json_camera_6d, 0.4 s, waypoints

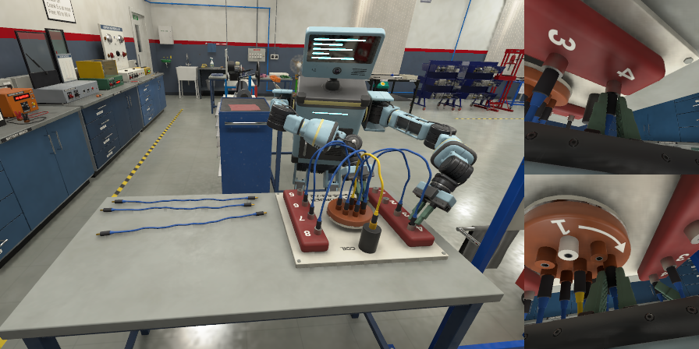R 375 87 984, 14 97 -19, 96 -8 25, 14. L 513 150 883, -59 81 9, 44 40 -80, 14. Base. Camera 604, 3 -90 -44
{"right": {"position": [0.375, 0.087, 0.984], "rotation": [-0.230, 0.222, 0.947, 0.963, -0.085, 0.254], "gripper": 0.014}, "left": {"position": [0.513, 0.150, 0.883], "rotation": [0.682, 0.433, 0.590, 0.439, 0.403, -0.803], "gripper": 0.014}, "base": [0.000, 0.000, 0.000]}

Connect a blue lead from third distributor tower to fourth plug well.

{"right": {"position": [0.375, 0.093, 0.986], "rotation": [-0.231, 0.204, 0.951, 0.964, -0.088, 0.252], "gripper": 0.000}, "left": {"position": [0.512, 0.156, 0.885], "rotation": [0.692, 0.420, 0.588, 0.431, 0.413, -0.802], "gripper": 0.000}, "base": [0.000, 0.000, 0.000]}
